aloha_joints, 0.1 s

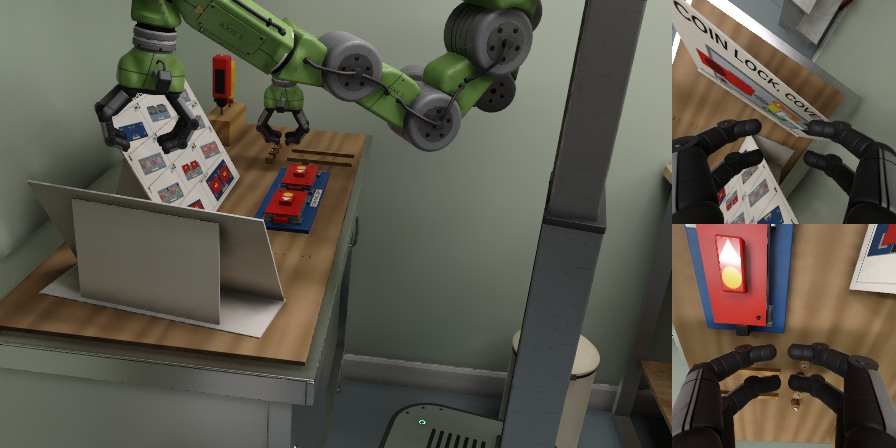R joints -15 7 64 43 112 149 113, 563 -99 81, 4 -11 -99, 95 31 1, 10, tips 18 -14 130, 18 12 129, -18 12 129, -18 -11 129. L joints 39 39 70 13 118 151 -61, 522 559 265, 11 9 -99, 75 65 14, 45, tips 18 31 131, 18 -30 131, -18 -30 131, -18 29 130. Torso joints 742. Base. Camera -54 1448 621, 26 -87 -41, -95 -32 6
[0.687, 0.680, 1.213, 0.236, 2.055, 2.628, -1.057, 0.36, 0.018, 0.031, 0.131, 0.018, -0.030, 0.131, -0.018, -0.030, 0.131, -0.018, 0.029, 0.130, -0.255, 0.128, 1.112, 0.749, 1.963, 2.593, 1.977, 0.08, 0.018, -0.014, 0.130, 0.018, 0.012, 0.129, -0.018, 0.012, 0.129, -0.018, -0.011, 0.129, 0.742, 0.000, 0.000, 0.000]

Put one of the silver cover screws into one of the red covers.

[0.687, 0.680, 1.213, 0.235, 2.055, 2.628, -1.058, 0.35, 0.018, 0.030, 0.131, 0.018, -0.030, 0.131, -0.018, -0.029, 0.130, -0.018, 0.029, 0.130, -0.142, 0.202, 1.040, 0.735, 1.997, 2.500, 1.885, 0.11, 0.018, -0.015, 0.131, 0.018, 0.015, 0.131, -0.018, 0.015, 0.131, -0.018, -0.014, 0.131, 0.742, 0.000, 0.000, 0.000]
